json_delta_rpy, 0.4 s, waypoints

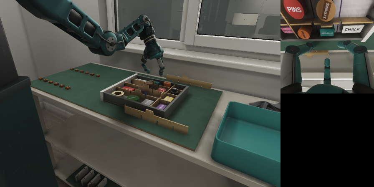R 568 -332 115, 34 -17 -93, 80 57 19, 66, tips 0 -41 152, 36 21 152, -36 21 152. Base. Camera -342 -352 407, 89 10 -43, 12 -99 1

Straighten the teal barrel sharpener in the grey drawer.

{"arm": {"position": {"x": -0.9, "y": -1.0, "z": -59.5}, "rotation": {"roll": 0.0, "pitch": 0.0, "yaw": -0.2}, "thumb": {"thumb_x": 0.0, "thumb_y": -0.1, "thumb_z": 0.0}, "index": {"index_x": 0.3, "index_y": 0.5, "index_z": -0.1}, "middle": {"middle_x": 0.1, "middle_y": 0.3, "middle_z": -0.1}}}
